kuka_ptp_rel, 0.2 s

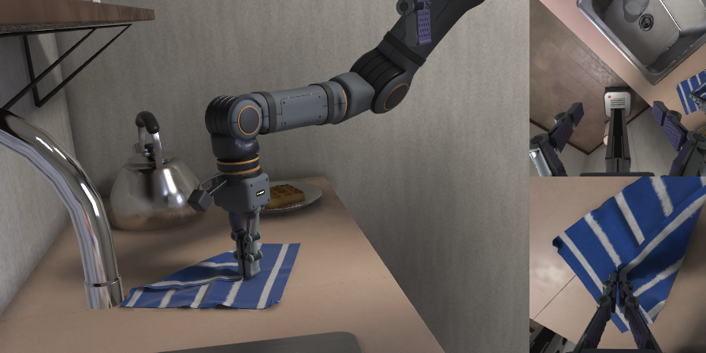R joints 13 35 77 35 -92 -7, 477 -443 22, 0 1 -100, -1 -100 -1, 2. L joints 80 -23 35 -4 -116 21, 630 -15 358, 0 0 -100, 0 -100 0, 106. Torso joints 881. Camera 1095 157 394, -72 -64 -26, -65 76 -8

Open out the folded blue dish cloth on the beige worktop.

R: PTP_REL {A1 0.21, A2 1.47, A3 1.04, A4 1.44, A5 -1.22, A6 0.37}
R: GRIP(0.0)
L: PTP_REL {A1 -0.03, A2 -0.01, A3 0.07, A4 -0.02, A5 -0.04, A6 0.00}
